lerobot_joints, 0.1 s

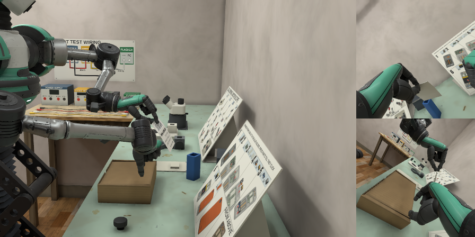R joints 62 51 -74 86 -52 55 101, 475 -104 893, -1 34 -94, 2 94 34, 17, tips 15 24 124, 15 69 125, 7 44 75, -10 40 66, -21 39 60. L joints 92 37 -116 126 -12 -87 110, 503 42 1004, 71 -4 -70, -70 5 -71, 0, tips 15 -42 123, 17 -51 124, 7 -45 63, -10 -43 56, -22 -42 50. Torso joints 295. Base. Camera 578 -1172 1285, 0 98 -22, 100 0 2
{"right_j1.pos": 62.0, "right_j2.pos": 50.8, "right_j3.pos": -74.3, "right_j4.pos": 86.5, "right_j5.pos": -52.2, "right_j6.pos": 54.8, "right_j7.pos": 101.2, "right_grip.pos": 18, "right_thumb_x.pos": 14.7, "right_thumb_y.pos": 24.1, "right_thumb_z.pos": 124.3, "right_index_x.pos": 15.1, "right_index_y.pos": 68.7, "right_index_z.pos": 125.2, "right_middle_x.pos": 6.7, "right_middle_y.pos": 43.9, "right_middle_z.pos": 74.7, "right_ring_x.pos": -9.9, "right_ring_y.pos": 40.4, "right_ring_z.pos": 65.8, "right_little_x.pos": -21.3, "right_little_y.pos": 39.2, "right_little_z.pos": 59.5, "left_j1.pos": 91.9, "left_j2.pos": 36.6, "left_j3.pos": -116.2, "left_j4.pos": 125.9, "left_j5.pos": -11.6, "left_j6.pos": -87.1, "left_j7.pos": 110.0, "left_grip.pos": 0, "left_thumb_x.pos": 15.0, "left_thumb_y.pos": -41.6, "left_thumb_z.pos": 122.7, "left_index_x.pos": 16.8, "left_index_y.pos": -50.7, "left_index_z.pos": 124.5, "left_middle_x.pos": 6.7, "left_middle_y.pos": -45.2, "left_middle_z.pos": 62.5, "left_ring_x.pos": -10.4, "left_ring_y.pos": -43.1, "left_ring_z.pos": 55.8, "left_little_x.pos": -22.2, "left_little_y.pos": -41.8, "left_little_z.pos": 50.5, "t1.pos": 294.9, "forward.pos": 0.0, "left.pos": 0.0, "turn_left.pos": 0.0}

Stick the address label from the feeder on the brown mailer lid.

{"right_j1.pos": 61.9, "right_j2.pos": 50.7, "right_j3.pos": -74.3, "right_j4.pos": 86.4, "right_j5.pos": -52.1, "right_j6.pos": 54.7, "right_j7.pos": 101.1, "right_grip.pos": 18, "right_thumb_x.pos": 14.5, "right_thumb_y.pos": 24.0, "right_thumb_z.pos": 124.3, "right_index_x.pos": 14.9, "right_index_y.pos": 69.0, "right_index_z.pos": 125.2, "right_middle_x.pos": 6.6, "right_middle_y.pos": 43.9, "right_middle_z.pos": 74.8, "right_ring_x.pos": -9.9, "right_ring_y.pos": 40.4, "right_ring_z.pos": 65.9, "right_little_x.pos": -21.0, "right_little_y.pos": 39.2, "right_little_z.pos": 59.6, "left_j1.pos": 87.5, "left_j2.pos": 30.1, "left_j3.pos": -116.4, "left_j4.pos": 127.9, "left_j5.pos": -12.7, "left_j6.pos": -97.1, "left_j7.pos": 109.9, "left_grip.pos": 0, "left_thumb_x.pos": 18.8, "left_thumb_y.pos": -61.8, "left_thumb_z.pos": 113.7, "left_index_x.pos": 21.0, "left_index_y.pos": -31.0, "left_index_z.pos": 114.8, "left_middle_x.pos": 6.6, "left_middle_y.pos": -45.1, "left_middle_z.pos": 62.8, "left_ring_x.pos": -10.5, "left_ring_y.pos": -43.2, "left_ring_z.pos": 55.6, "left_little_x.pos": -21.5, "left_little_y.pos": -41.3, "left_little_z.pos": 50.8, "t1.pos": 295.4, "forward.pos": 0.1, "left.pos": 0.0, "turn_left.pos": 0.0}
